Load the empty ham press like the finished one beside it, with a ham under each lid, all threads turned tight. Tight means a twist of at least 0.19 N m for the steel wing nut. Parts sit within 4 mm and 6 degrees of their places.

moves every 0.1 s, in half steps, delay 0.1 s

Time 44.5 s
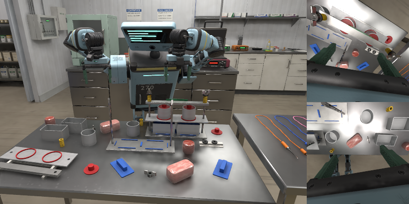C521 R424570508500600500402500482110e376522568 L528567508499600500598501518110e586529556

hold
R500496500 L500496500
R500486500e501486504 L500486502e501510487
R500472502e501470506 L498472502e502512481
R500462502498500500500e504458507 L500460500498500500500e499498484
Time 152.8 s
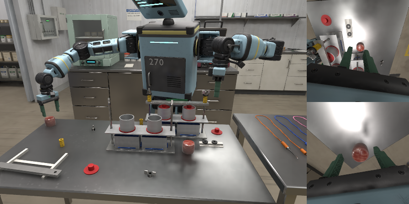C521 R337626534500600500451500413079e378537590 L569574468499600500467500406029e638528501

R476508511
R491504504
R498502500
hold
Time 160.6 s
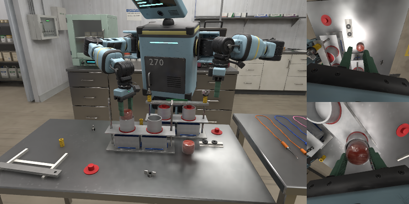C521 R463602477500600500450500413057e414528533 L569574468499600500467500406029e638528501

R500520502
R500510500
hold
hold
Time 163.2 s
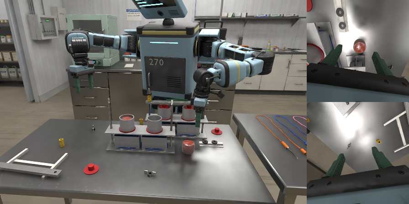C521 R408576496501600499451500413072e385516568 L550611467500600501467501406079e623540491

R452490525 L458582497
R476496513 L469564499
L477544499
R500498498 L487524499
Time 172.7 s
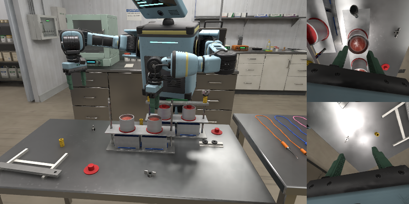C521 R399573499500600499451500413072e382517575 L499595475499600500468500405050e575538478

B504482523
B504478527
B505474532
L500500500 B506471536
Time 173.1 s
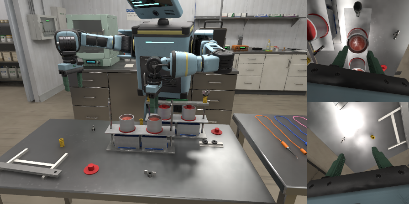C521 R397574492501600500458500409072e375517567 L498595475499600500475500403050e574538483

B507469540
B508467542
B508465544
B508464546
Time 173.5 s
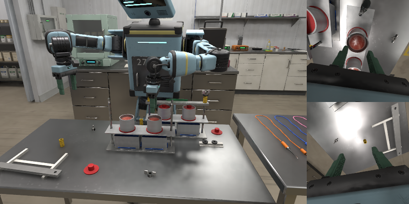C521 R395574479501600500469500405072e364517552 L497595475499600500487500401050e572538491

B508463547
B508463547
B508464546
B508465544
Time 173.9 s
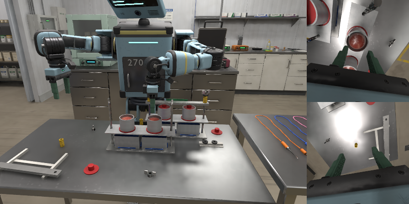C521 R394574464501600500483500401072e354517531 L497595474500600500501500400050e569538501

B507467541
B507469539
B506472536
B505476531
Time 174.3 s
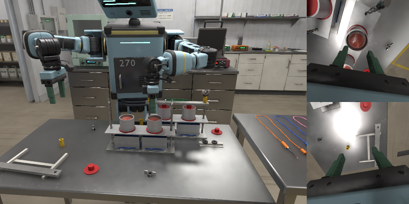C521 R396574449501600500497500400072e346517508 L496595474500600500515500401050e563538512

B504480526
B504483521
B503487516
B501492510
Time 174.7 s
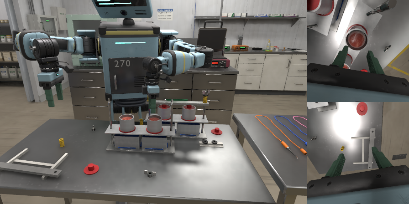C521 R398574443501600500503500400072e344517499 L496595473500600500521500402050e560538515

hold
hold
hold
hold
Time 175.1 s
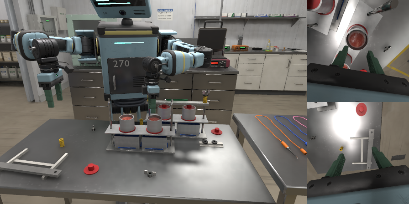C521 R398573442501600500504500400072e344517496 L496595474500600500522500403050e560538516

hold
hold
hold
hold
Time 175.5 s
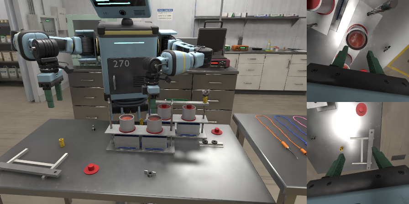C521 R398574442501600500504500400072e344517496 L496595473500600500522500403050e560538516

L504496499
L508494500
L516494500500502500500
L529498502500506500500
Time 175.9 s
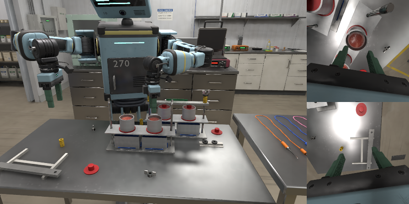C521 R398574442501600500504500400072e344517496 L497595473500600500522500402050e560538517

L566502504500510500500
L604506506500514500500
L620508506500518500500
L620510506500518500500e567494561
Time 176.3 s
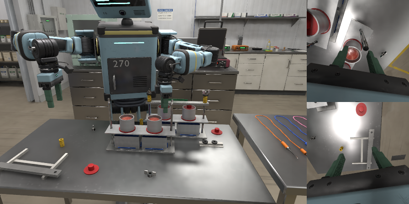C521 R398574442501600500504500400072e344517496 L514595474500600500514500401050e570538523

L619512503500518500500e558492559
L617514501500518500500
L617522501500520500500
L617526501500520500500
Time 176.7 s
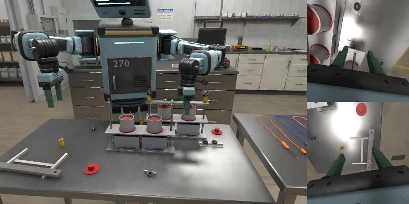C521 R398574442501600500504500400072e344517497 L540598475499600500499500400050e583537536

L614530506500518498500
L611534513500518498500
L606540524500518500500e527502549
L599544534500516500500
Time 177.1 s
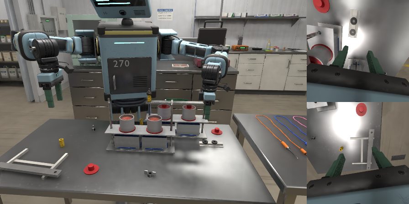C521 R398574442501600500504500400072e344517497 L565605477500600500485500401050e590539547

L594548545500514498500
L584552555500512498500
L572556568500510500500
L557556575500510500500
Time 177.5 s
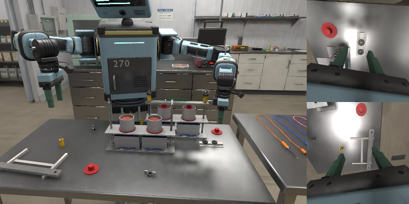C521 R398574442501600500504500400072e344517496 L585616488500600500475500403050e596540559

L540558581500508500500
L523558585500508500500
L507554580500506500500
L497546568500504500500
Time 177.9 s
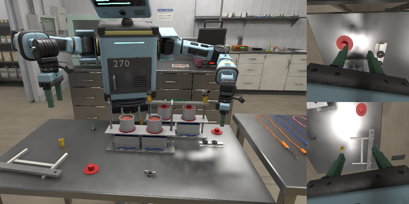C521 R398574442501600500504500400072e344517496 L593629506500600500469500405050e599542574

L491534551500504500500
L489524535
L494512518
hold
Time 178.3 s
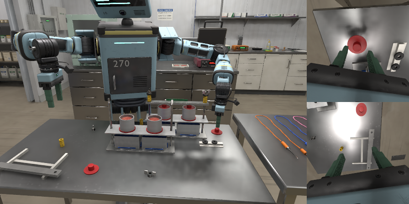C521 R398574442501600500504500400072e344517496 L591635516500600500467500406050e600542581

L500500500
hold
L500502500
L502510500
L502520500502500500500
L500530500e498506482
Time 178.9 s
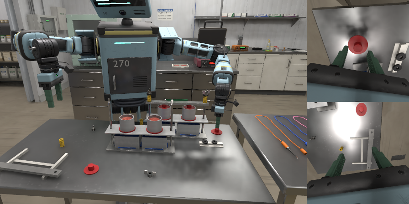C521 R398574442501600500504500400072e344517496 L591637517500600500467500406050e600542582

L500538500
L502532498
L498524500
L500512502
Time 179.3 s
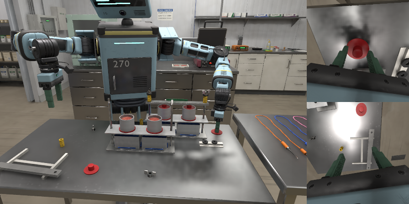C521 R398574442501600500504500400072e344517496 L591644516500600501467501406050e600544578

L500504500
hold
L500500500500500498460
L500500500500500498460
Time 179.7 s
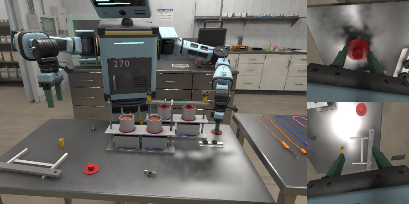C521 R398574442501600500504500400072e344517496 L591645516501600501467501406047e599545577

L500500500500500500460
hold
hold
hold
L500470500
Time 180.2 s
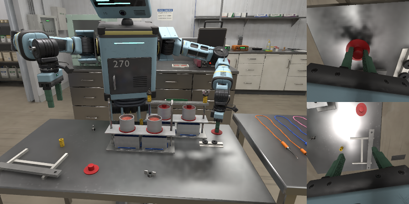C521 R398574442501600500504500400072e344517496 L591645517501600501467501406024e599545577

L501438496
L505412485
L506402472
L508398453
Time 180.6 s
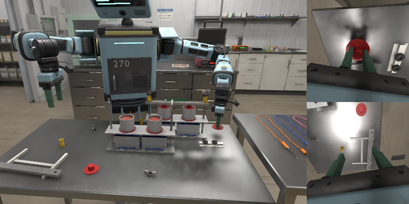C521 R398573442501600500504500400072e344517496 L591634515501600500467501406024e600541581

L507404439
L495412429
L482418426500502500500e492486442
L462426430e489484439
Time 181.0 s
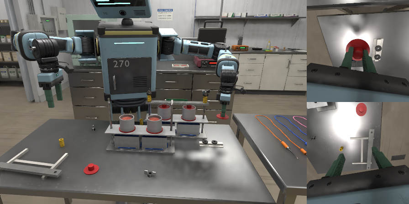C521 R398574442501600500504500400072e344517496 L591610501501600501467501406024e600537572

L444432439500502500500
L425446455
L411454466
L398468481
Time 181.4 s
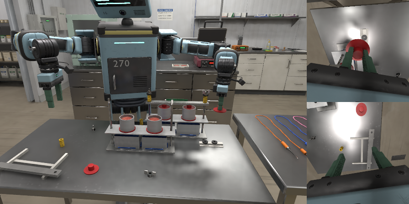C521 R398574442501600500504500400072e344517496 L580598489500600501466501406024e598535563

L388478494500502500500
L380488506e482496455
L377494510e479496451
L378502512e472504447
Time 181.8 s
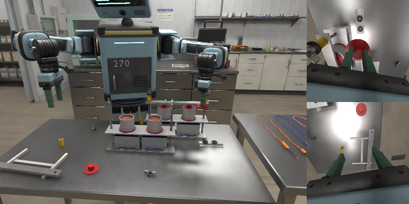C521 R398574442501600500504500400072e344517496 L556592487501600500465501406024e594534553

L380506512500498500500e464510440
L380512506e456512432
L382518495e445516426
L389518477e434516424
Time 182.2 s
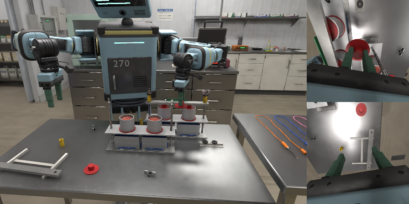C521 R398574442501600500504500400072e344517496 L529594489501600500466501406024e586536540

L395518461498498502500e426514426
L413524456
L431520454
L450514460
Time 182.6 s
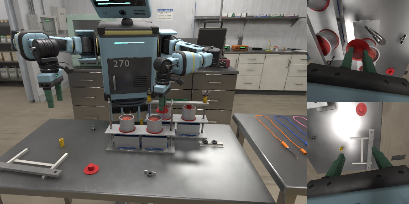C521 R398574442501600500504500400072e344517496 L505599481500600501466501406024e567540521

L469512470
L486506485
hold
hold
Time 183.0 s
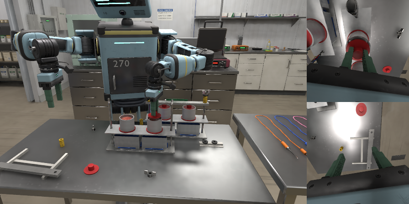C521 R398574442501600500504500400072e344517496 L499601476500600500467500406024e562541518

L500500500
hold
L500502500
L500506500500500498500
L500510500
L500512500500500498500
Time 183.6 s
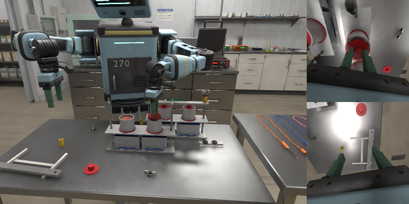C521 R398574442501600500504500400072e344517496 L499601476500600500466500406024e562542518

L500512500
L500512500
L500510500
L500510500
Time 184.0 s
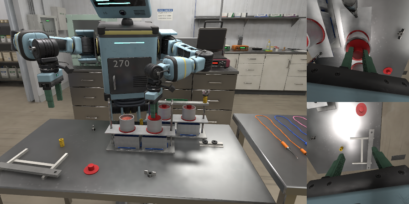C521 R398574442501600500504500400072e344517496 L499604476501600500466500406024e562543518

L500508500
hold
L500500500
hold
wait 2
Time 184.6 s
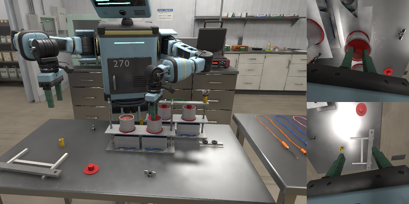C521 R398574442501600500504500400072e344517496 L499605476501600500466500406024e561544518

hold
hold
L500500500500500500514
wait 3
L500496500
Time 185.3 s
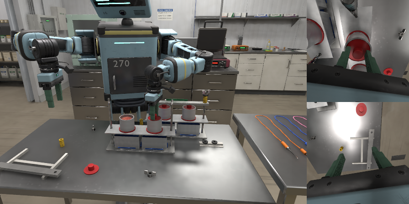C521 R398574442501600500504500400072e344517496 L499605476501600500466500406038e561544518

R500496500 L500474500
R500494500 L502448500
R502496500 L509426502
R504504499 L517414504
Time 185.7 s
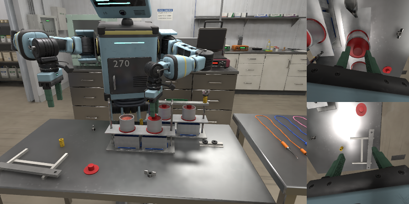C521 R398573442501600500504500400072e344516497 L499600476501600500467500406038e562541518

R512522497 L532416507
R521544493500500500497 L548426512500502500500
R536572486500502500500 L567434516
R548592483500502500497 L580442519e555466545
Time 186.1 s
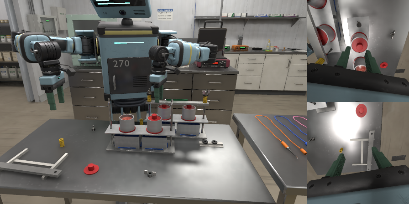C521 R401578441501600500504500400068e346518495 L506582477501600499466500406038e568533521

R551600483 L588460520
R551600483498502500497e554538468 L593476521
R551602483e559540469 L599490523
R551600481500502500497e561546472 L606498524500500502500
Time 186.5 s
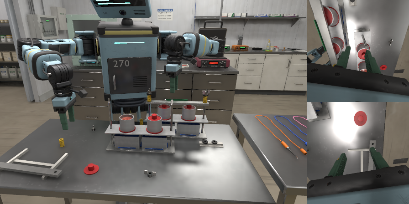C521 R411599437500600500502500400062e356527488 L524573482501600499466500406038e580528533

R551602483e564554474 L609506523
R551600481498502500497e567556479 L607506522
R544590484e563554488 L595506520502498500500
R538574486498502498497e558546493 L582504517
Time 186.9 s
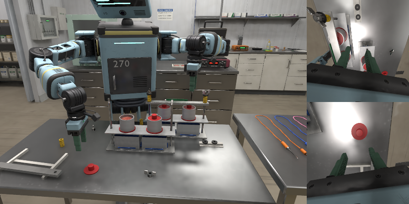C521 R422621433500600501501501400056e370538482 L548573487500600500466500406038e592529549

R528558490 L562504513
R519544494500500500497 L543506509
R511520495 L521502504
L506500501
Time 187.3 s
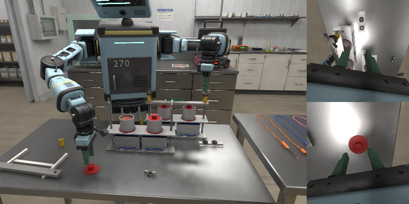C521 R429635431500600500500500400050e381547481 L562574490500600500466500406038e596529558

hold
hold
R498510500
R498520500500500500497
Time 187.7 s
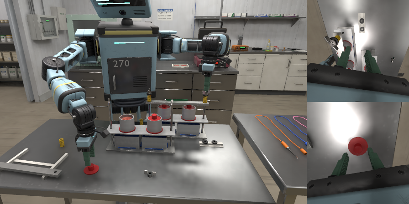C521 R429635430500600500500500400050e382547481 L563574490500600500466500406038e596529558

R500532500
R500536498
R500532500
R500524500
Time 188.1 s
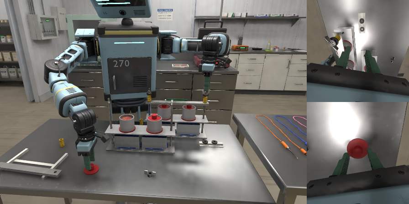C521 R429641430500600500500500400047e384551482 L563574490500600500466500406038e596529558

R500512500
hold
hold
R500500500500500500460
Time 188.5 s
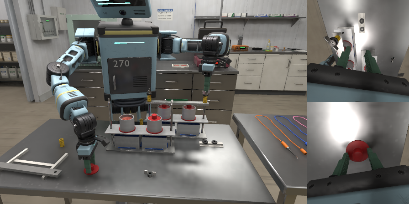C521 R429645430500600500500500400047e385553482 L563574490500600500466500406038e596529558

R500500500500500500460
R502500500500500500462
hold
R500500500
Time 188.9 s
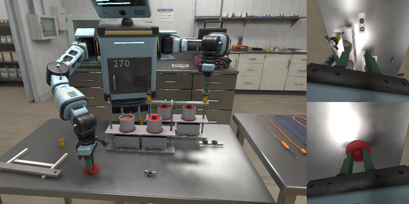C521 R429645430500600500500500400024e385553482 L563574490500600500466500406038e596529558

hold
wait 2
R500474500
R502446502
R505420505e474446491
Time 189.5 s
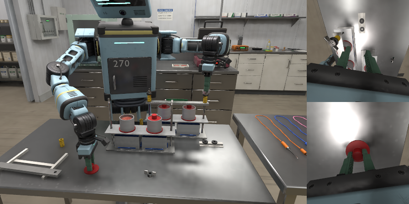C521 R429643431500600500500500400024e384552482 L563574490500600500466500406038e596529558

R512410516e474440491
R522408526e476442493
R532414536e485450495
R543420546e493454495
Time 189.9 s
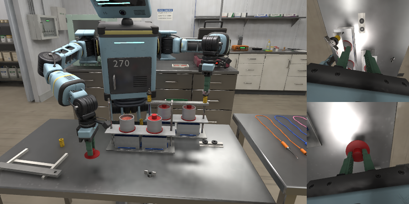C521 R433622435500600500500500400024e377537480 L563574490500600500466500406038e596529558

R551422554e501456496
R557430563e509460496
R559432565500502500500
R560440569
